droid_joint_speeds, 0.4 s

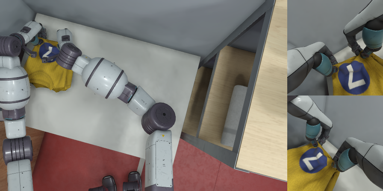R joints 92 15 -64 73 37 -69 59, 925 72 864, -2 21 -98, 100 -5 -3, 1, tips 22 48 153, 25 70 154, 6 69 153. L joints 82 13 -19 62 34 -77 -12, 976 177 869, -4 0 -100, -91 41 4, 3, tips 18 -48 152, 28 -71 154, 5 -72 154. Torso joints 422. Base. Camera 526 -243 2134, 8 -2 -100, -16 -99 0

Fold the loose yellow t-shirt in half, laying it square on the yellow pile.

[0.01, -0.02, 0.01, -0.05, 0.01, 0.02, -0.03, 0.64, -0.009, -0.124, 0.030, 0.004, 0.097, 0.022, -0.001, 0.068, 0.012, 0.03, -0.02, 0.00, -0.06, -0.01, 0.02, -0.01, 0.64, -0.007, 0.121, 0.031, 0.001, -0.090, 0.019, -0.001, -0.064, 0.012, -0.001, 0.000, 0.000, 0.000]
